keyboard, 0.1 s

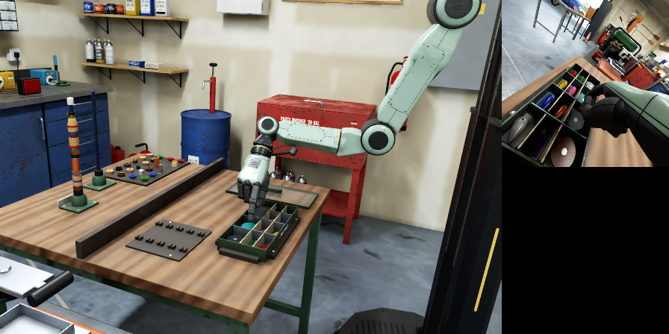R 40 520 1156, -1 100 -5, -38 -5 -92, 0, tips 42 93 113, 37 132 145, 7 48 77, -14 45 71. Base. Camera 562, 2 32 95, 100 -5 0

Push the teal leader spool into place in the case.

> a1 f4
